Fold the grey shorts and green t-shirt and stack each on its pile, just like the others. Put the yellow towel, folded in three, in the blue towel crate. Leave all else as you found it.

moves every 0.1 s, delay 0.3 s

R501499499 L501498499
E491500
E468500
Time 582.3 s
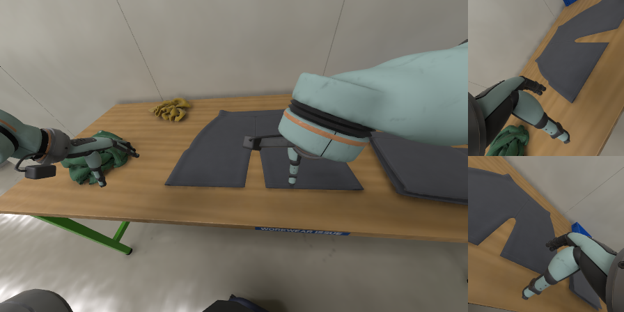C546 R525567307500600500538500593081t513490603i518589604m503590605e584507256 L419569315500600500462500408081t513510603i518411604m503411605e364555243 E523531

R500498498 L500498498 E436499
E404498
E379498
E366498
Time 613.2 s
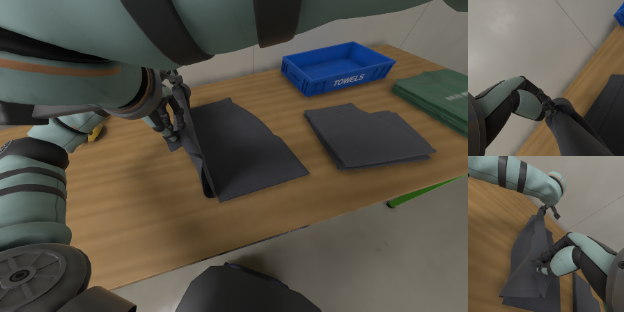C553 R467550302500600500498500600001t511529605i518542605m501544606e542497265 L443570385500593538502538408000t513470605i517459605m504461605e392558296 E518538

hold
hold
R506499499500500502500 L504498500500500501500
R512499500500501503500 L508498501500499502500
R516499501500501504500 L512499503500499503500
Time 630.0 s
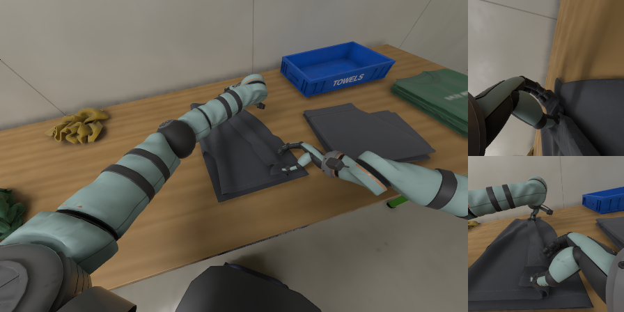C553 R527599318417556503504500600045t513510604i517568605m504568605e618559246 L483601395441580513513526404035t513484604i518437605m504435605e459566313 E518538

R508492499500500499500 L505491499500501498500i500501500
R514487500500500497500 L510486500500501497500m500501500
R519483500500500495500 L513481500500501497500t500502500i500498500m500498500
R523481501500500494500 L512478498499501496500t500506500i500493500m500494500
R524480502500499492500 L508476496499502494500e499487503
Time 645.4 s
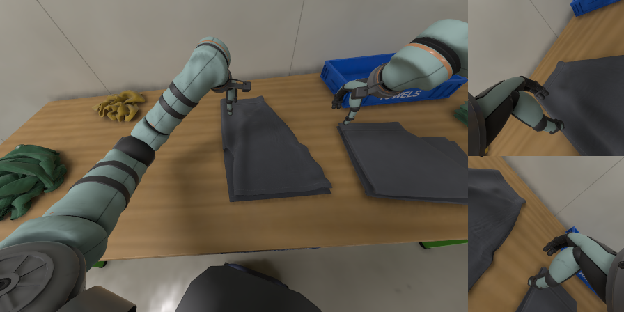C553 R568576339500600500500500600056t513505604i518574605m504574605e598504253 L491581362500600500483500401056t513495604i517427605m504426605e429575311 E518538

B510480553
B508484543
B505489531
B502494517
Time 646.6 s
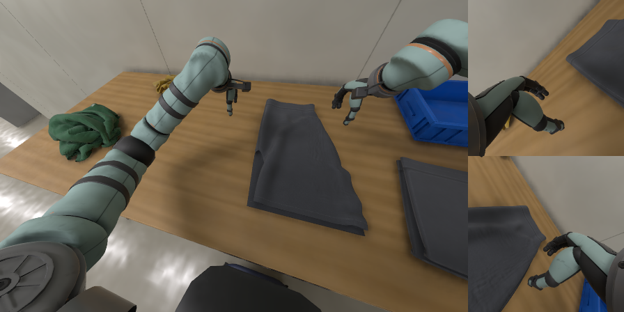C553 R568576339500600500500500600056t513505604i518574605m504574605e598504253 L491581362500600500483500401056t513495604i517427605m504426605e429574311 E518538

E485491
E460477
E437465
E432462
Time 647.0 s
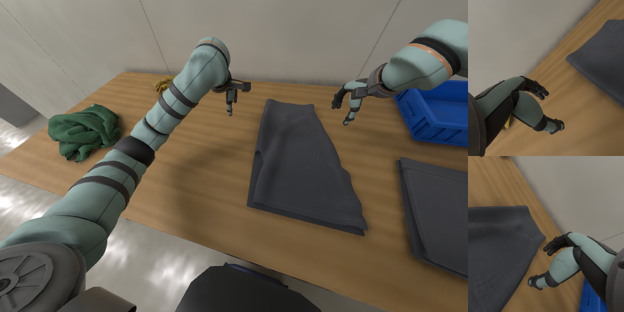C553 R567576339500600500500500600056t513505604i518574605m504574605e598504253 L490581362500600501483500401056t513495604i517427605m504426605e429575310 E518538

E450472
hold
hold
hold
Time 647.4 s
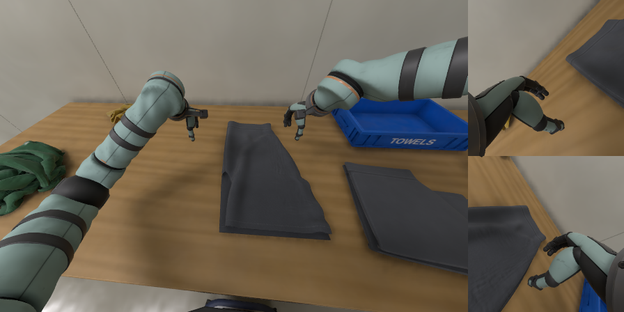C546 R539579350500600500476500597056t513505604i518574605m504574605e589507274 L459583355500600500507500400056t513495604i517427605m504426605e411577290 E504530

hold
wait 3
R500497498 L500497498
Re501506501 L500496498e501503505
R500497499e503510501 Le500506509
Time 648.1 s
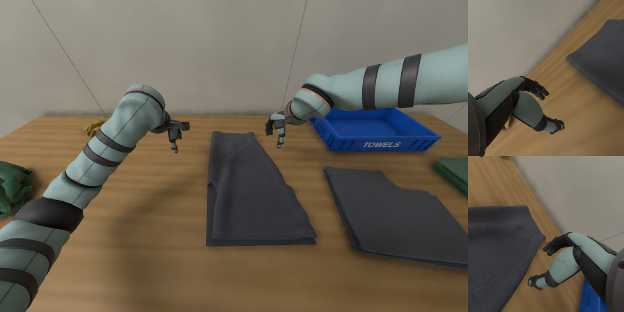C544 R532579352500600500470500596056t513505604i518574605m504574605e586507279 L452584352500600500513500401056t513495604i517427605m504426605e408578284 E500528

Re504513501 Le500509512
Re504513500 Le499508513
Re505515501 Le498507513
R500497497e505515501 L500496498e498506513
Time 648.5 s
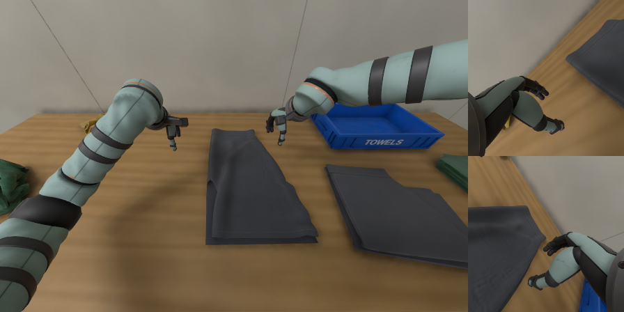C545 R532576350500600500470500596056t513505604i518574605m504574605e587506277 L452581350500600500513500401056t513495604i517427605m504426605e407575284 E500528

R500498498e503514502 L500497498e498506511
Re502513503 Le499505509
R500499499 L500499499
Re499505503 L501499499e502503503
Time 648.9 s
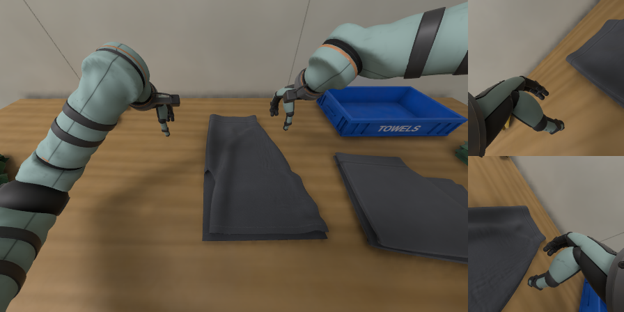C548 R532566344500600500470500596056t513505604i518574605m504574605e590501270 L452571344500600500513500401056t513495604i517427605m504426605e406568283 E500528

R500498498
L500499498
hold
hold
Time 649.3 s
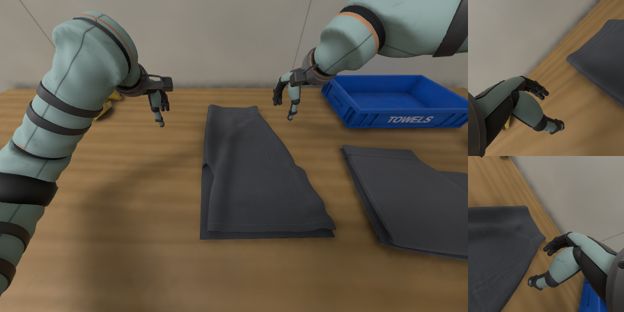C550 R532559340500600500470500596056t513505604i518574605m504574605e591497266 L452563340500600501513501401056t513495604i517427605m504426605e405562281 E500528

hold
Re506514508
Re513526512
Re515531513
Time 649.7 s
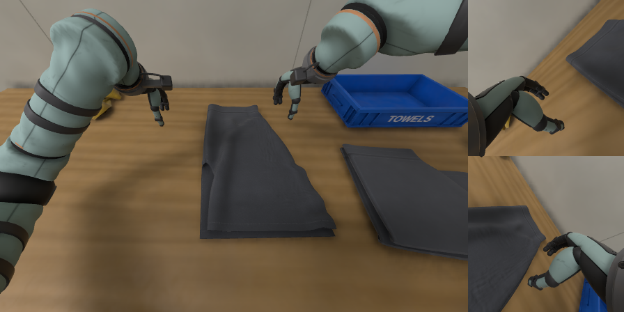C550 R532559340500600500470500596056t513505604i518574605m504574605e591497266 L452563340500600500513500401056t513495604i517427605m504426605e405562281 E500528

Re512532514
Re510532513
Re507532513
Re505532513
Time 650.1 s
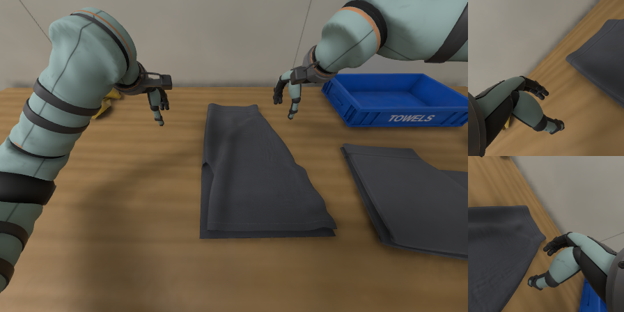C550 R532558340500600500470500596056t513505604i518574605m504574605e596505269 L452563339500600500513500401056t513495604i517427605m504426605e405562281 E500528

Re502534512
Re500535513
Re498535512
Re496534511
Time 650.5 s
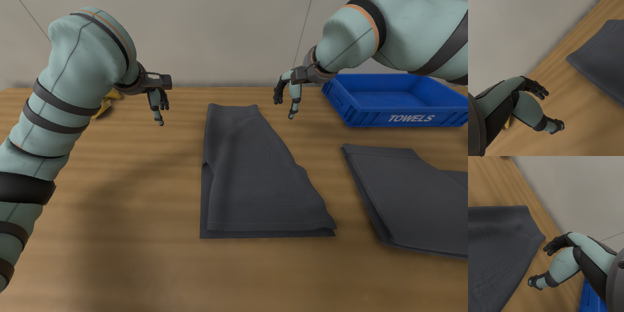C550 R532558340500600500471500596056t513505604i518574605m504574605e600518274 L452563339500600500513500401056t513495604i517427605m504426605e405561281 E500528

Re495529509
hold
hold
hold
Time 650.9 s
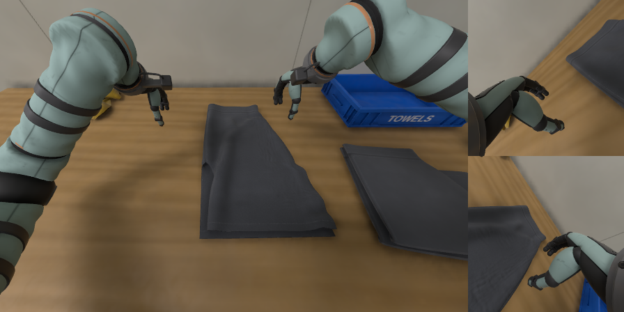C550 R532559340500600500470500596056t513505604i518574605m504574605e600534278 L452563340500600501513501401056t513495604i517427605m504426605e405562281 E500528

hold
R499499499500500501500
R496499498499501503500
R491500497497502507500
R486501496495503511500e498505502
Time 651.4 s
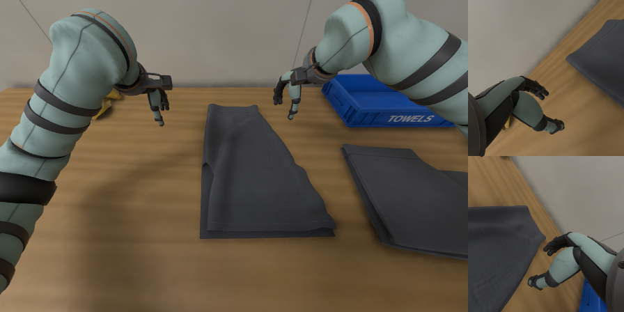C550 R532559340499600500470500596056t513505604i518574605m504574605e600537279 L452563340500600500513500401056t513495604i517427605m504426605e405562281 E500528

R482501495493505515500e497501502
R477499494491507520500e497504502
R472498493488508524500e495507504
R469496492484510528500e496509504
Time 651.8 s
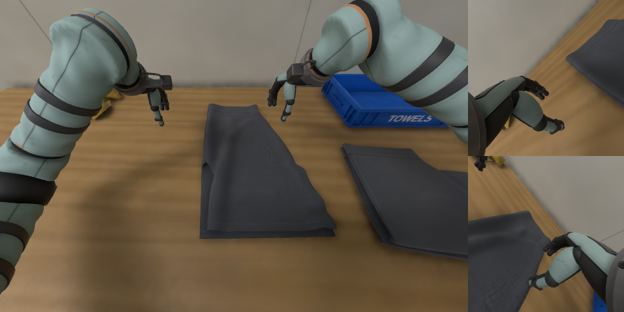C550 R527559339486599494474502597056t513505604i518574605m504574605e599538280 L452563340500600500513500401056t513495604i517427605m504426605e405562281 E500528

R468492492481513531500e497509503
R466486492476515534500e496509503
R466480493471516537500e495510504
R468476496465518540500e495512504
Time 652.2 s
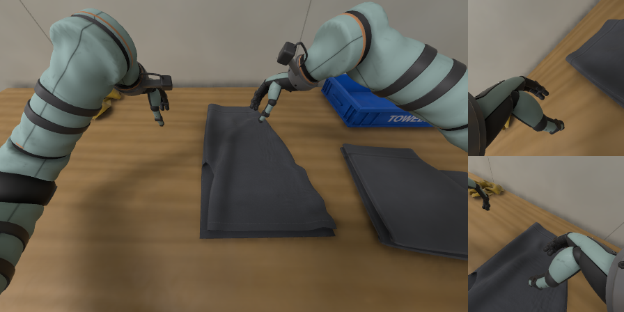C550 R513558335448583479485515598056t513505604i518574605m504574605e598540281 L452563340500600500513500401056t513495604i517427605m504426605e405562281 E500528

R473472501459520542500e495513503
R479468507454520543500e495513503
R486467514449520544500e494514503
R495469522444520546500e494515503
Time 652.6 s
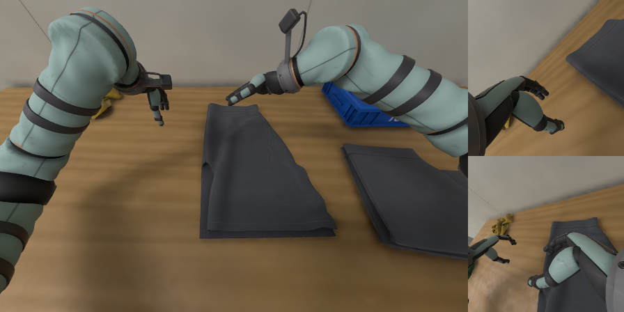C550 R497547333408527471490555583056t513505604i518574605m504574605e597543282 L452563339500600500513500401056t513495604i517427605m504426605e405562281 E500528

R503472530440519548500e494514503
R511478538437517550500e492515504
R520482546436517554500e490513505
R527488550437518558500
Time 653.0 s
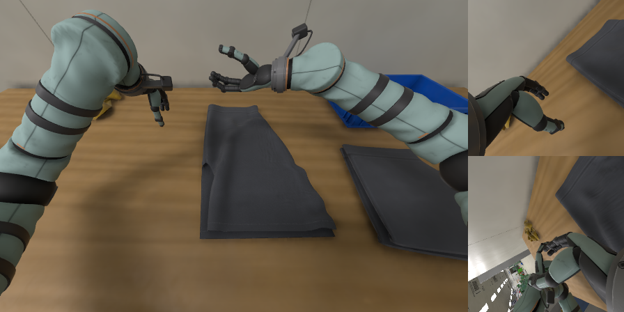C550 R492532343413452512457585528056t513505604i518574605m504574605e595548283 L452563340500600500513501401056t513495604i517427605m504426605e405562281 E500528

R532498550439520559500
R534513546442521557500
R533527538446523554500e484505506
R532535530451524548500e483502507
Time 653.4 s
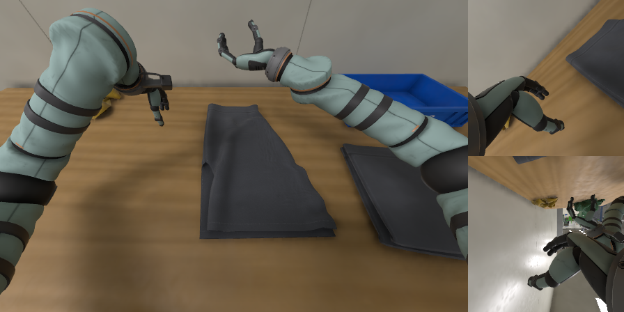C550 R504525367475452584404525486056t513505604i518574605m504574605e591552284 L452563339500600500513500401056t513495604i517427605m504426605e405562281 E500528

R531535523457525540500e483499507
R529533516461524531500e482496507
R524528509465521523500
R517524502467516518500
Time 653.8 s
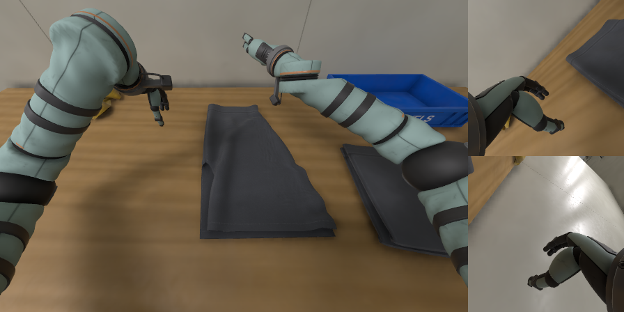C550 R518538383516519597413457523056t513505604i518574605m504574605e586553287 L452563340500600500513500401056t513495604i517427605m504426605e405562281 E500528

R510522495468512516500
R504519489471509514500
R499516485474506512500
R496512483476503511500
